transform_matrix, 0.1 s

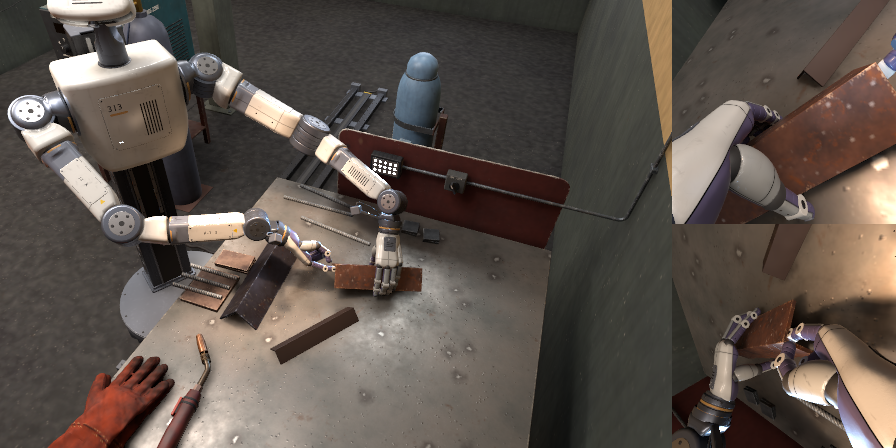R 581 323 120, 25 97 0, 43 -11 -89, 0, tips 33 78 94, 29 111 121, 5 41 64, -10 38 59, -22 37 55. L 669 407 19, -8 -17 -98, -87 50 -2, 95, tips 15 7 124, 21 -107 123, 4 -100 125, -13 -102 121, -28 -99 105. Base. Camera 1371 -238 1091, -60 43 -68, 57 82 2
right matrix: 0.867 0.432 0.248 0.581 -0.220 -0.114 0.969 0.323 0.447 -0.895 -0.004 0.120; gripper: 0.000; thumb: 0.033 0.078 0.094; index: 0.029 0.111 0.121; middle: 0.005 0.041 0.064; ring: -0.010 0.038 0.059; little: -0.022 0.037 0.055
left matrix: -0.494 -0.866 -0.078 0.669 -0.848 0.500 -0.174 0.407 0.190 -0.020 -0.982 0.019; gripper: 0.095; thumb: 0.015 0.007 0.124; index: 0.021 -0.107 0.123; middle: 0.004 -0.100 0.125; ring: -0.013 -0.102 0.121; little: -0.028 -0.099 0.105
base: 0.000 0.000 0.000

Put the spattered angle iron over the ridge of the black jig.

right matrix: 0.862 0.444 0.246 0.581 -0.217 -0.116 0.969 0.323 0.459 -0.889 -0.003 0.122; index: 0.031 0.098 0.124; ring: -0.010 0.037 0.059; little: -0.022 0.037 0.056
left matrix: -0.494 -0.866 -0.080 0.667 -0.849 0.500 -0.172 0.408 0.189 -0.017 -0.982 0.019; gripper: 0.074; thumb: 0.015 -0.005 0.125; index: 0.021 -0.109 0.122; middle: 0.004 -0.095 0.125; little: -0.028 -0.096 0.107
